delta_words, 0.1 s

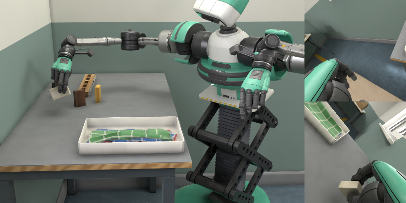R -372 449 1438, -18 96 -21, 12 -19 -97, 13, tips 15 32 124, 23 59 126, 6 59 126, -10 42 56, -22 42 51. L 292 397 1040, -1 100 0, 52 0 86, 30, tips 15 -16 124, 15 -78 126, 6 -44 74, -10 -40 66, -21 -39 59. Base. Camera 1352, 0 33 94, 100 0 0

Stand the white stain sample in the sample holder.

R left 2 down 1 away 1 tipnear 3 cw 6 tipright 8 close 13t502520493i499491497m499491496r500500501l501499501 L right 0 open 1t500500500m500500500r500500500l500500500 B500500500
